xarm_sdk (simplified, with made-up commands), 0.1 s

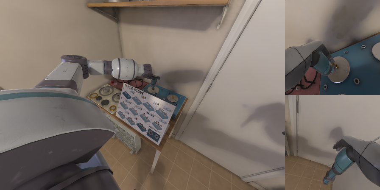R 672 -287 247, 0 0 -100, 100 0 0, 119, tips 21 -14 152, 30 130 154, 6 130 155. L 707 517 125, 4 0 -100, -94 -34 -4, 1, tips 22 -43 153, 25 -73 154, 9 -56 79. Base. Head 45 42. Camera 98 59 687, 53 53 -67, 71 -71 0
right.set_servo_cartesian([672.0, -287.3, 247.0, 180.0, 0.0, 90.0])
right.set_gripper_position(850)
right.move_thumb(21.3, -13.6, 151.9)
right.move_index(30.0, 129.6, 153.6)
right.move_middle(5.7, 130.3, 154.5)
left.set_servo_cartesian([707.2, 516.8, 125.1, -178.0, -0.5, -70.0])
left.set_gripper_position(6)
left.move_thumb(22.4, -43.5, 153.0)
left.move_index(24.5, -73.4, 154.3)
left.move_middle(8.6, -56.1, 78.7)
base.move(0.0, 0.0, 0.0)
head.move(45.0, 42.0)

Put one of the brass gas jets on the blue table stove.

right.set_servo_cartesian([672.3, -287.2, 247.0, 180.0, 0.0, 90.0])
left.set_servo_cartesian([707.1, 516.7, 125.1, -177.9, -0.5, -70.0])
left.set_gripper_position(3)
left.move_middle(8.6, -56.1, 78.6)
base.move(0.0, 0.2, 0.0)
